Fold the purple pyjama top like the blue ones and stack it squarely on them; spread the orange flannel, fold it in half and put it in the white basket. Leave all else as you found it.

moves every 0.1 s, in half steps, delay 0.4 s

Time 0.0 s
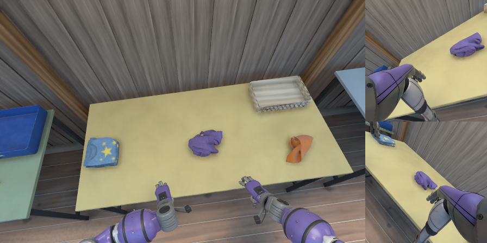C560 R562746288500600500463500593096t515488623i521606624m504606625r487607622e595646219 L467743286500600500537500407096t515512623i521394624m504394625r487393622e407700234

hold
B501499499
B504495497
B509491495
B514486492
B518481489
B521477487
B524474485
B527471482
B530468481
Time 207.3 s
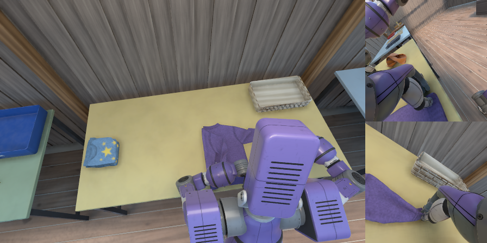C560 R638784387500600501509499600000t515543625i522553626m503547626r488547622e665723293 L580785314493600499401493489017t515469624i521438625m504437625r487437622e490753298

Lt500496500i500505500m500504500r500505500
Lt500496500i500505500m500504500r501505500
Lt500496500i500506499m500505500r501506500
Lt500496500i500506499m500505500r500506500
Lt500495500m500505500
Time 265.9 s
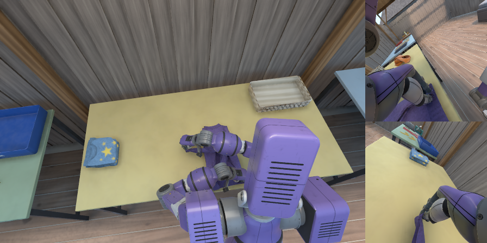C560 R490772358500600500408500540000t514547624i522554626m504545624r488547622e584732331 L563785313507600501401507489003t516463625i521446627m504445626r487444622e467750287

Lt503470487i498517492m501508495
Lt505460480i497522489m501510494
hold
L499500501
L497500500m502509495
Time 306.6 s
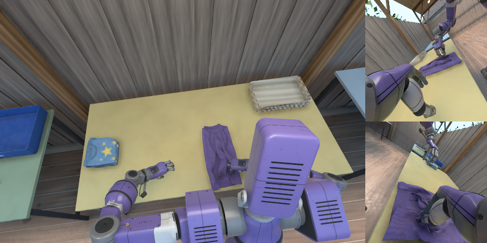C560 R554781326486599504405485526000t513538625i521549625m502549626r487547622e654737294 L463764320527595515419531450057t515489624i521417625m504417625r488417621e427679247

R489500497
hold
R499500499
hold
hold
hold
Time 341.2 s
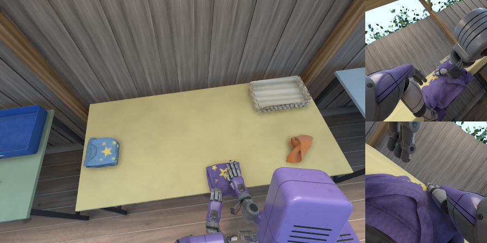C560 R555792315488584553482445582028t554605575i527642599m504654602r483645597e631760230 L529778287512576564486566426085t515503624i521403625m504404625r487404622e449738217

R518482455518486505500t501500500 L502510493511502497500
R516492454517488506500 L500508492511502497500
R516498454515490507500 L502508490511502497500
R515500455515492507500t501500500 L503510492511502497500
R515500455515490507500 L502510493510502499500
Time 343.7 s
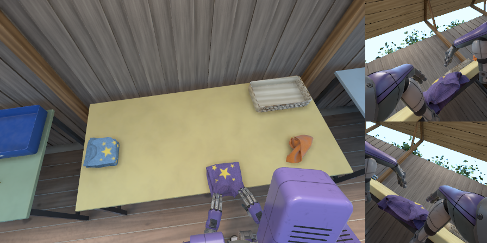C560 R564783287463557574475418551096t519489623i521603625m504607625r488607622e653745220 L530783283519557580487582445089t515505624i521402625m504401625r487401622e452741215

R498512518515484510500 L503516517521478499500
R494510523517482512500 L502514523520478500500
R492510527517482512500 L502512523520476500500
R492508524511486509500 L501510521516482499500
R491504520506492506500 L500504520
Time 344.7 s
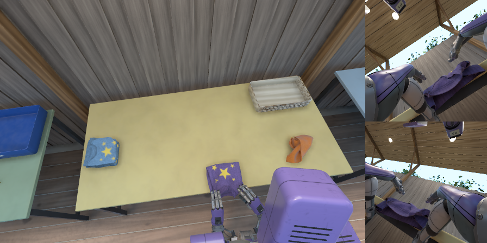C560 R562788296439531573481405524094t515491624i521598627m505603625r488603621e651749237 L530789292495531595502595470096t515508624i521398625m504398625r487397622e474757217

R491498514 L498500518
R494498511 L498498513
R497500506 L500498506
hold
L500500500
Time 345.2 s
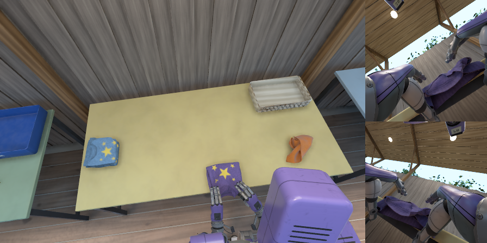C560 R560787300439531573480405524094t515491624i521598627m505603625r488603621e649751239 L529789296495531595502595469096t515508624i521398625m504398625r487397622e474757219

hold
hold
hold
R499498499
L501502499
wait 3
Rt500507500i500501499m499495500r500494500 L499498501t500495500i500503500m500505500r500505500
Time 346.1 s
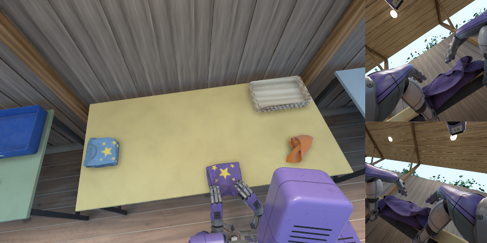C560 R559787301439531573480405524094t515491624i521598627m505603625r488603621e648751240 L529789298495531595502595469096t515508624i521398625m504398625r487397622e474758220

R501498501i500501499 L499496501
R500496503i500502499m500495500r500494500 L500496503t500495500i500504500m500505500
R500494503t500505500m500495500r500494500 L500496503t500496500i500504500m500505500r500505500
R501496501t500507500m500495500r500494500 L499494501t500495500i500504500m500505500r500505500
Rt500507500i501505498m500495500r500494500 Lt500495500i500504500m500505500r500505500
R501498499t500506500i501509497m500495500r500494500 L500496497t500495500i500504500m500505500r500505500
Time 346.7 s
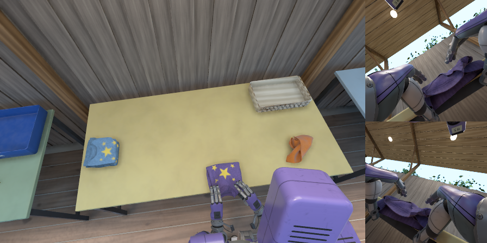C560 R559787301439531573480405524084t515498624i521595627m504598625r488598621e648751240 L529789298495531595502595469087t515504624i521401626m504402625r487402622e474758220

Rt500506500m500495500r500494500 Lt500495500i500504500m500505500r500505500
R501498499t500506500m500495500r500494500 L500496497t500495500i500504500m500505500r500505500
R503498497t500505500m500495500r500495500 L500496497t500495500i500504500m500505500r500505500
R501496496t500505500m500495500r500495500 Lt500496500i500504500m500505500r500505500
Rt500504500i500504499m500495500r500495500 L501498499t500496500i500504500m500505500r500505500
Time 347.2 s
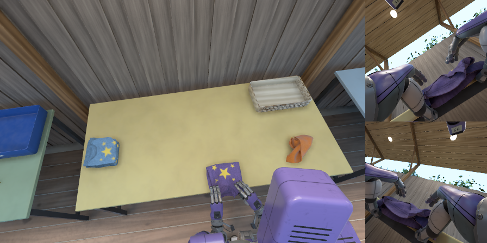C560 R559786301440531573480405524073t515506624i521597627m504591625r488589621e649751240 L529788298495531595502595469074t515497624i521407626m504409625r487409622e473757220

R501498499t500504500m500495500r500495500 L500496497t500496500i500504500m500505500r500505500
R501498499t500504500m500495500r500495500 L500496497t500496500i500504500m500505500r500505500
R501498499m500495500r500495500 L500496497t500496500i500504500m500505500r500505500
R501498499t500503500m500495500r500495500 L500496497t500496500i500504500m500505500r500505500
R501498499t500503500m500495500r500495500 L500496497t500496500i500505500m500505500r500505500
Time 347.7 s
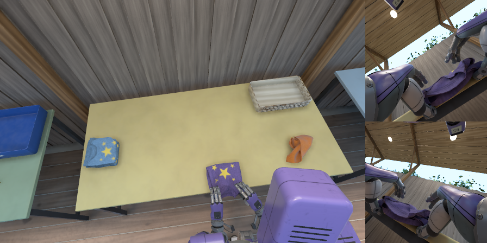C560 R560785300440531573480405524064t515513624i521601626m504583625r488581621e650750240 L529787297495531595502595469061t515491624i521414626m504417625r487416622e473757219

R501498499m500495500r500496500 Lt500496500i500505500m500505500r500505500
R503496497t500502500m500495500r500496500 L501496499t500496500i500505500m500505500r500505500
Rt500502500m500495500r500496500 L500496497t500496500i500505500m500505500r500505500
R501498499t500502500m500495500r500496500 L500496497t500496500i500506500m500505500r500505500
R501498499t500503500m500495500r500496500 L500496497t500496500i500506500m500505500r500505500
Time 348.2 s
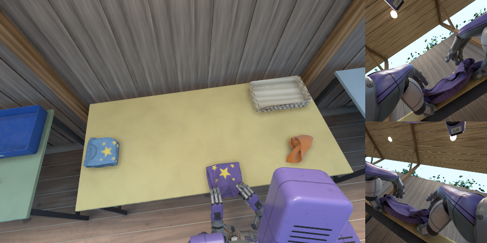C560 R560785300440531573480405524057t515518624i521603625m504576625r488573621e650750239 L529786296495531595502595469048t515485624i521420626m504425625r487424622e472757219

R501498499m500495500r500496500 Lt500495500i500506500m500505500r500505500
R501498499t499503500m500495500r500496500 L500496497t500495500i500506500m500505500r500505500
R501498499m500495500r500496500 Lt500495500i500506500m500505500r500505500
R501496499t500503500m500495500r500496500 L501496499t500495500i500506500m500505500r500505500
R501496499t500503500m500495500r500496500 L501496499t500495500i500506500m500505500r500505500
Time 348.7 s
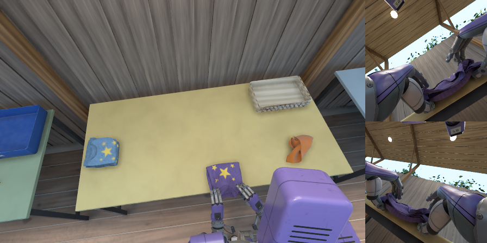C560 R561784299439531573480405524050t516520624i521603625m504568625r488567621e651749239 L529785296495531595502595469034t515480624i521429626m504432625r487432622e472756218

R503498497t500503500m500495500r500496500 L500496497t500495500i500506500m500505500r500505500
R501498496t500503500m500495500r500496500 L500496497t500494500i500506500m500505500r500505500
Rt500503500m500495500r500496500 Lt499494500i500507500m500505500r500505500
R500498500t500504500m500495500r500496500 L499498499t499494500i500507500m500505500r500506500
Rm500495500r500496500 Lt500494500i500507500m500506500r500506500
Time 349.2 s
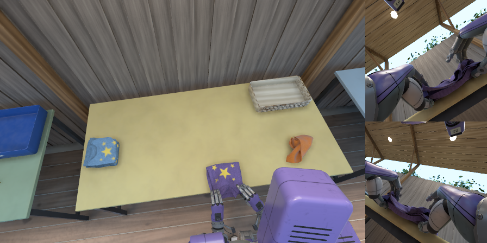C560 R561783299440531573480405524043t515524624i521603625m504561625r488561621e652749239 L530784295495531595502595469019t515473625i521438626m504440625r487439622e471756218

Rt500504500m500494500r500496500 L500500500t500493500i500508499m500506500r500506500
Rt500504500m500494500r500496500 Lt500491499i500509498m500507499r500506500
Rt500504500m500494499r500495500 Lt500493498i500506498m500503498
Rt500504500m500495499r500495500 Lt501478493i499514495m500508496
Rt500505500r500495500 Lt503465486i498519491m501511494
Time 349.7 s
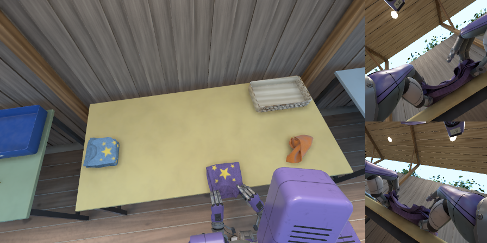C560 R561783299440531573480405524036t515528624i521603625m504554626r488555621e652748239 L529783295495531595502595469008t515468626i521445627m504446627r487448622e471756217

Rt500506500 Lt505458481i497523489m501513493
Rt500507499
Rt500508499 Lm502513493
Rt500506498i500499500r499504501
Rt501519494i499491503m501492496r500523500
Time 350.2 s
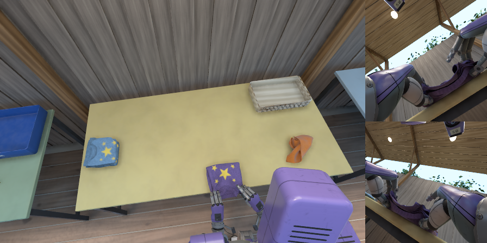C560 R561783299439531573480405524031t515530625i521603625m504550627r488548622e652748239 L529783295495531595502595469004t515467626i521448626m504448626r487453622e471756217

Rt503530487i499484503m501488493r500521500
Rt504535483i499481503m502486492
Rt502530485i500486502
Rt499518490
Rt497507496
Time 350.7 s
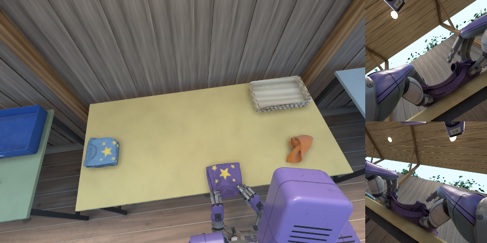C560 R561783299439531573480405524024t516536624i521598626m503551627r487559622e652748239 L529783295495531595502595469003t516466626i521448626m505448626r487453622e471756217

Ri500496500
hold
Rt497507496
hold
Rr500499500
Ri500497500
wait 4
R501494501497500497500t497507496 L499488501497500500500
R501486504496500496500 L497476506494500500500
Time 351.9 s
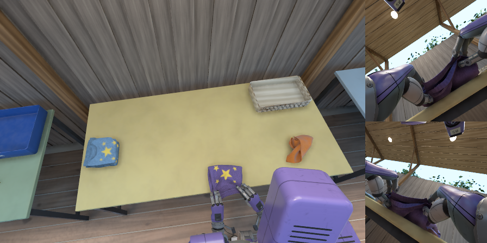C560 R561783299439531573480405524000t522559615i520582629m503546625r488568622e652748239 L530783295495531595502595469003t516466626i521448626m506448626r487453622e471756217

R501484504494500497500 L497470506494500500500
R501484504494500497500 L498470507494500500500
R503484506493500496500 L497470506494500500500
R503484506494502494500 L497470506493500498500e483490503
R501484504496500496500 L497470506493500498500
R501482507496500496500 L497470508493500501500
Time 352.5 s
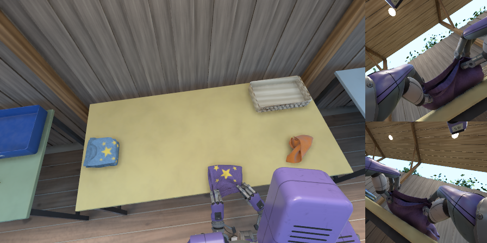C560 R561780299440535572478406527000t522559615i520582629m503546624r488568622e654747239 L529778296495535594502594465003t516466626i521448626m506448626r487453622e469754217

R501476513493500496500 L497470514492500500500
R500472517492500494500 L497470520490500498500
R498468521490500493500 L497470523489500500500
R498468521490500493500 L497470523489500500500
R498466521492500494500m502492496 L497468523489500500500
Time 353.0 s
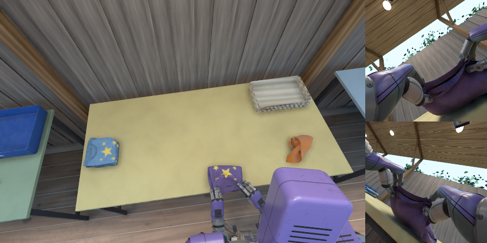C560 R562775301442542570473409533000t522559615i520582629m503545624r488568622e658743238 L528770298495542591502591458003t516466626i521448626m506448626r487453622e464751217

R500468520493500493500 L497468523489500500500
R500468520492500491500 L497470523489500500500
R498470518492500494500m500490494 L498472521490500498500
R497482511e499502493 L498482513
R499494504499502499500
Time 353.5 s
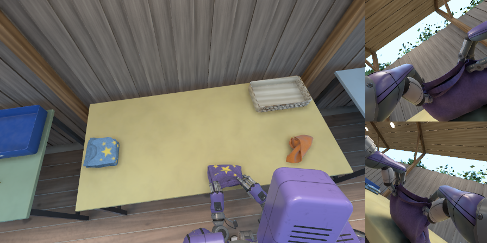C560 R561768307445551566468414539000t524559615i520582629m504546625r488568622e661740238 L528763304495551586503586449003t516466626i521448626m506448626r487453622e462750218

L500500500
hold
Rm502493496
hold
hold
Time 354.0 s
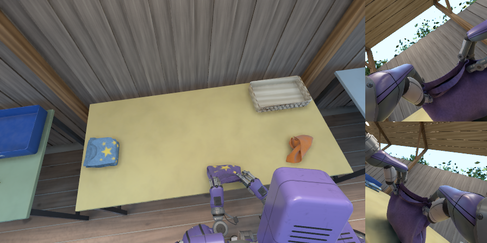C560 R561763309448556564465417544000t523560615i520582629m503544624r488568622e661740237 L527758307495555583503583445003t516466626i521448626m506448626r487453622e462750221

hold
hold
hold
hold
L500500500499500501500
hold
L500498500
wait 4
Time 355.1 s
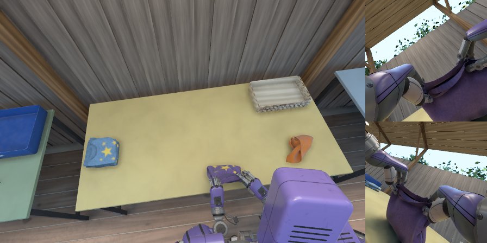C560 R561763310448556564465417544000t523560615i520582629m503544624r488568622e661740237 L527758307495556583503583444003t516466626i521448626m506448626r487453622e462750221

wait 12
R500488517496500496500 L497490517496500499500e497500517
R498478532493500493500 L495480532490500498500e498502530
R496472537492500494500 L495474541487500498500e499502534
R496472537492500494500 L495474538487500498500e502502534
R496472537490500493500t496507496 L495474538489500500500e502500537
R496474537490500493500 L495476538489500500500e504500538
R496474537490500493500 L495474538489500500500e505498540
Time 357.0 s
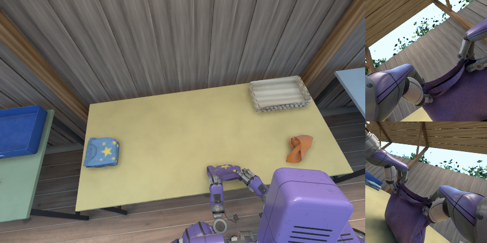C560 R561761314449560562462420546000t523560615i520582629m503544624r488568622e661739242 L527756312495560580503580441003t516466626i521448626m506449626r487453622e462751226

R496474537490500493500 L495474538489500500500e505498543
R497472534490500493500i500497500 L496474537489500500500e503496544
R497472531493500493500 L497472534490500498500
R498470530493500493500 L495470532490500498500
R498472530492500494500 L495472532492500500500
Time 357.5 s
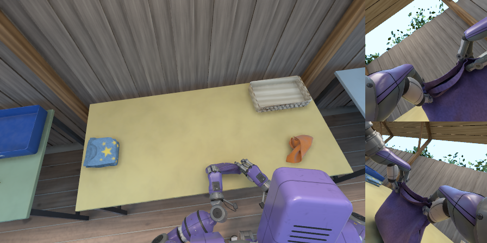C560 R560754323453567557458426552000t523560615i520582629m503544624r488568622e663735254 L526750321496567574504574433003t516467626i521448626m506449626r487453622e462751234

R497472531493500496500 L497474531492500500500
R495470532493500496500 L497472534492500500500
R497470531492500494500 L495472532492500500500
R497470531493500493500 L495472532492500500500
R498470527494500494500 L497472528492500500500e503482544
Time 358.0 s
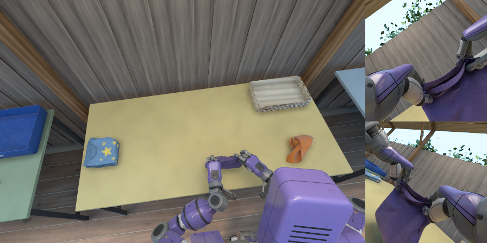C560 R559747331458574552453433557000t523560615i520582629m503543624r488568622e663727267 L525743330496574567504567426003t516467626i521448626m506449626r487453622e464749245

R497470523 L497470523494500500500
R498470521497500497500 L497470520496500499500
R500470520497500497500 L497470520496500499500
R500470520496500499500 L498470521494500500500
R497470520494500497500 L498470521
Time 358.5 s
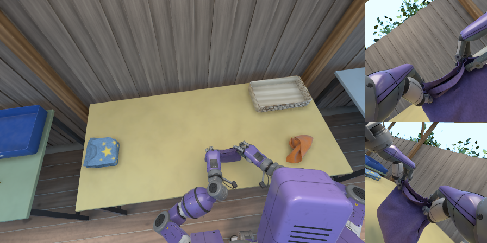C560 R558740339462579547450439561000t523560615i520582629m503543624r488568622e661720277 L524736338496579561504561421003t516467626i521448626m506449626r487453622e466746257

R497468520 L498470521497500500500
R498470518497500497500e494472520 L495474518494500500500
R500482511 L497482511
hold
hold
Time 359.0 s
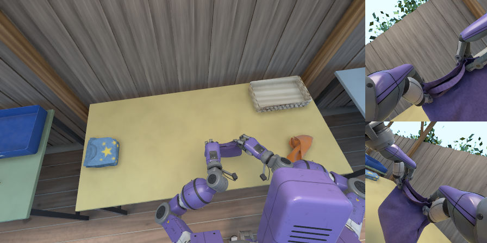C560 R558732345463582544448443563000t523560615i520582629m503543623r488568622e659715283 L523728344497582558505558419003t516467626i521449626m506449626r487453622e468742266

hold
hold
hold
hold
hold
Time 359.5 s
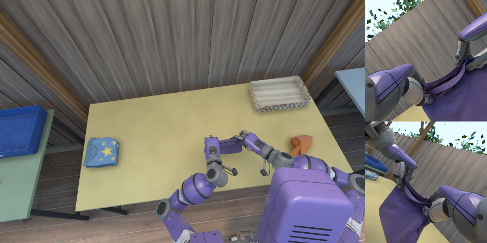C560 R558728347464583543447444564000t523560615i520582629m503543623r488568622e659711286 L523724346497583556505556417003t516467626i521449626m506449626r487453622e469739269

hold
hold
hold
hold
hold
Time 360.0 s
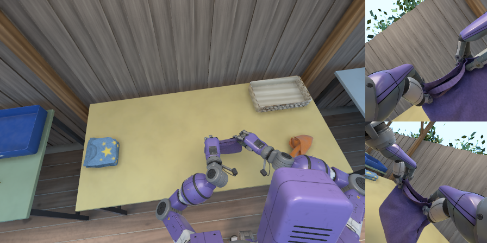C560 R558728347464583543447444564000t523560615i520582629m503543623r488568622e659711286 L523724346497583556505556417003t516467626i521449626m506449626r487453622e469739269

hold
hold
hold
hold
hold
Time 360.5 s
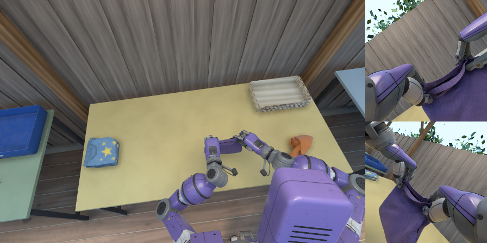C560 R558728347464583543447444564000t523560615i520582629m503543623r488568622e659711286 L523724346497583556505556417003t516467626i521449626m506449626r487453622e469739269

hold
hold
hold
hold
hold
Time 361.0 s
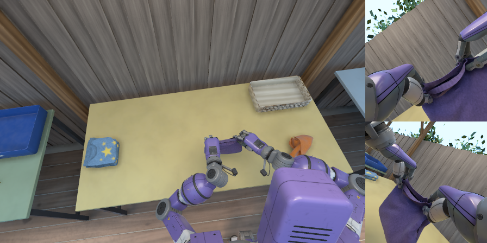C560 R558728347464583543447444564000t523560615i520582629m503543623r488568622e659711286 L523724346497583556505556417003t516467626i521448626m506449626r487453622e469739269

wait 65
B500501500
B500503499
B499504498
B498506498
B498507498
B498508497
B498509497
B498511496
B497512496
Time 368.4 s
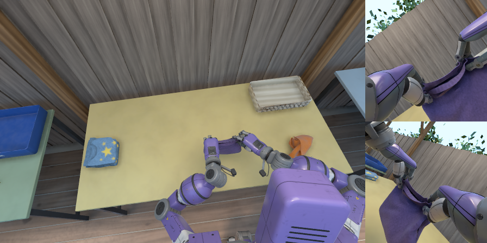C560 R557728346465583543448444564000t523560615i520582629m503543623r488568622e657711285 L522724346497583556504556417003t516467626i521448626m506449626r487453622e468739269

B497514496
B496515495
B496516494
B496517494
B496519494
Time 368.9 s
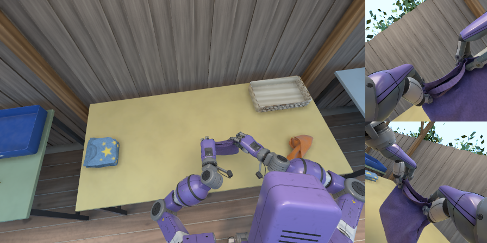C560 R553728345465583544448444565000t523560615i520582629m503543623r488568622e653711282 L518724344498583556503556417003t516467626i521448626m506449626r487453622e463739268

B495520493
B495521493
B495522493
B495524492
B494525492
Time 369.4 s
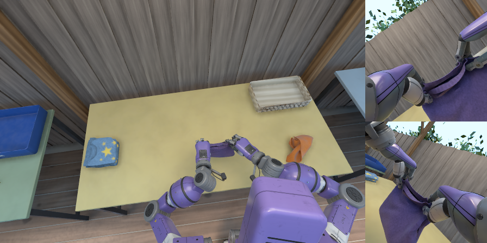C560 R547728341466583544450444566000t523560615i520582629m503543623r488568622e646711277 L512724342499583556501556417003t516467626i521448626m506449626r487453622e456739267

B494525491
B494527491
B494528490
B493529490
L500500500 B493530490
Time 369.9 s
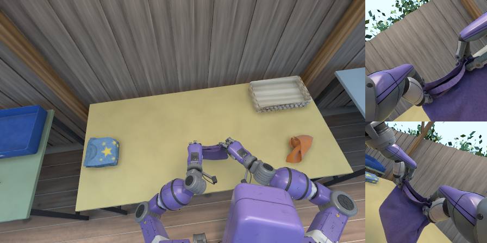C560 R538728338467583545452444568000t523560615i520582629m503543623r488568622e636711270 L503724339501583556499556417003t516467626i521448626m506449626r487453622e445739266

B493531490
B493532489
B493533489
B492533489
B492535488
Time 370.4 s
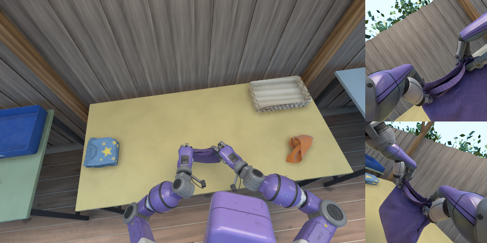C560 R528728333469583547454444569000t523560615i520582629m503543623r488568622e623711262 L493724336503583556496556417003t516467626i521449626m506449626r487453622e433739265

B492535488
B492536488
B492536488
B492537487
B491538487
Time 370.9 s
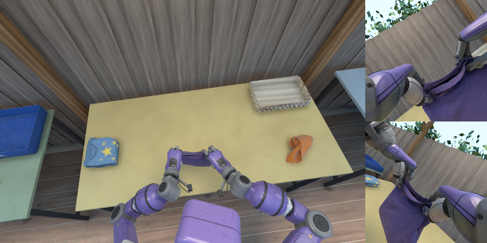C560 R515728328471583548457444571000t523560615i520582629m503543623r488568622e607711254 L481724333505583556492556417003t516467626i521448626m506449626r487453622e418740265

B491539487
B491540487
B491539487
B491539487
B491540487
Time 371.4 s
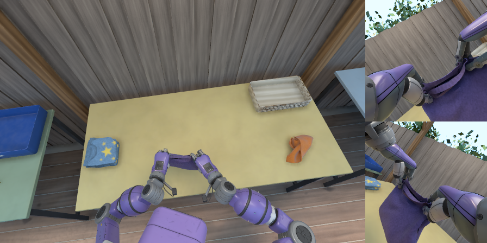C560 R501728324473583549461444573000t523560615i520582629m503543624r488568622e590711245 L467724330508583555488556418003t516467626i521448626m506449626r487453622e401740265

B491540486
B491541486
B491541486
B491542486
B490542486
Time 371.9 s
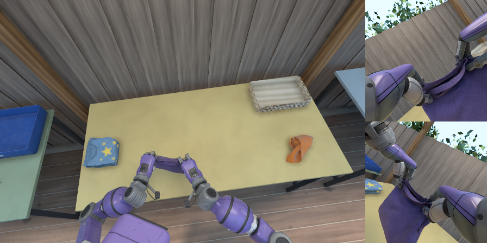C560 R486728319476583550465444575000t523560615i520582629m503543624r488568622e570711236 L452724327510583555484556418003t516467626i521448626m506449626r487453622e383740265

B490542486
B490542486
B491542486
B491542486
B491542486
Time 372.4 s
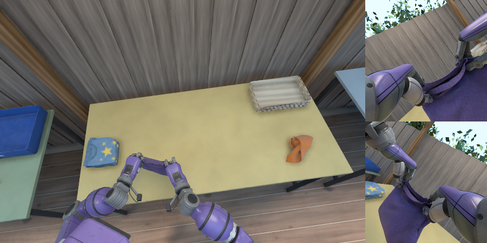C560 R467728316479583552469444577000t523561615i520582629m503543624r488568622e545711227 L434724325514583554480556419003t516467626i521448626m506449626r487453622e360740268

B491541486
B490542485
B490542486
B491542486
B491540487
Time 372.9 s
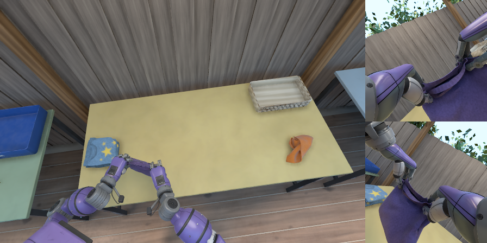C560 R453728313481583553473444578000t523561615i520582629m503543624r488568622e528711222 L420724325516583553476556421003t516467626i521448626m506449626r487453622e345740270

B491540486
B491539486
B491539487
B491539487
B491539487
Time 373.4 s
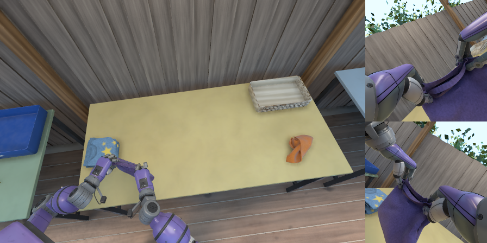C560 R436728312484583554477444580000t523561615i520582629m503543624r488568622e507711216 L404724325519583552472556422003t516467626i521448626m506449626r487453622e326740274

B492539487
B492537488
B492536488
B492536487
B492535488
